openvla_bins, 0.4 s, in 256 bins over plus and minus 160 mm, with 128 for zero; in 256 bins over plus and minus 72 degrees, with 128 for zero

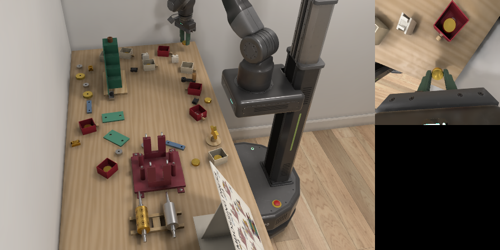R -13 -431 2040, -2 74 67, -67 -51 55, 30. Base. Camera 1097, 2 -74 -67

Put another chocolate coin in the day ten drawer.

128 128 128 128 128 128 63 115 165 128
